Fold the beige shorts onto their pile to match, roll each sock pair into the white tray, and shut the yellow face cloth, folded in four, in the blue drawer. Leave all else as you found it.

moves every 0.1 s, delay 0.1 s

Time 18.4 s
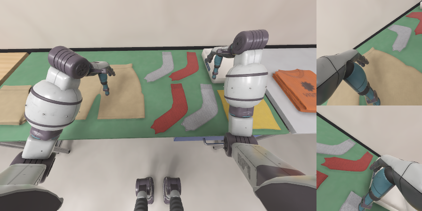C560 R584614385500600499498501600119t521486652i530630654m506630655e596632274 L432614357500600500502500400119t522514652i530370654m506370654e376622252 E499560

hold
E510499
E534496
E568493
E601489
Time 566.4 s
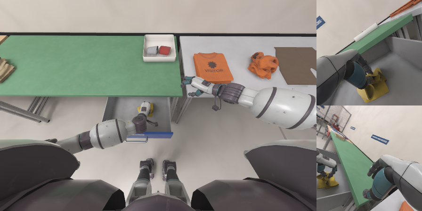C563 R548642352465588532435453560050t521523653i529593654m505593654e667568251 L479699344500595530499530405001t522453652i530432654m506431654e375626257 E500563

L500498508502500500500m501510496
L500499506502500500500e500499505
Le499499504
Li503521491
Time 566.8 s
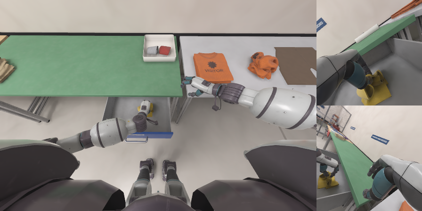C563 R548641352465588532435453560050t521523653i529593654m505593654e667568251 L479698347500595533499533405001t519453652i526432654m506432653e376626258 E500563

L500500500
hold
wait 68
L500496500
L500491500499500500500
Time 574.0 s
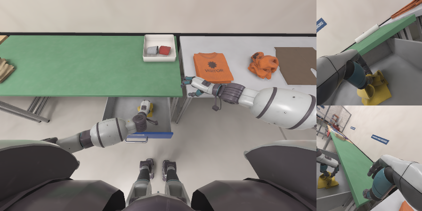C563 R548641352465588532435453560050t521523653i529593654m505593654e667568251 L479698347500595533499533405001t520453652i527431654m506432654e376626258 E500563

L500487500498500500500
L500486500498500500500
L500485499498500500500
L500484498498500500500
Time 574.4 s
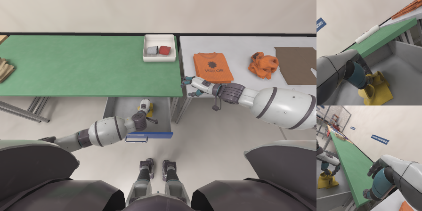C563 R548641352465588532435453560050t521523653i529593654m505593654e667568251 L479693347500595531499531405001t520453652i527432654m506432654e375625259 E500563

L500483498498500500500e495493506
L500483498497500500500
L500482499497500500500
L500482497497500500500
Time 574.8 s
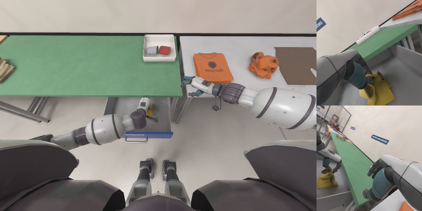C563 R548641352465588532435453560050t521523653i529593654m505593654e667568251 L479686346500596528499528404001t520453652i527432654m506432654e373623261 E500563

L500481497496500500500
L500480496496500500500
L500479496496500501500
L500479495496500501500e496493509
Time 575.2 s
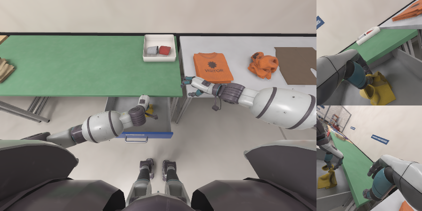C563 R548641352465588532435453560050t521523653i529593654m505593654e667568251 L479679344501597523499523403001t520453652i527432654m506432654e371621262 E500563

L500480494496500500500e496492509
L500481493495500500500
L500481492495500500500
L500482491495500500500
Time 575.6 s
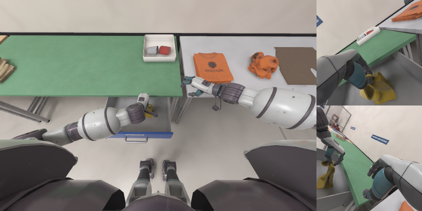C563 R548642352465588532435453560050t521523653i529593654m505593654e667568251 L479670342500599517499517401001t520453652i527432654m506432654e370618265 E500563

L500484491495500500500t506468486
L500485490495500500500
L500486489495500501500
L500486488495500501500
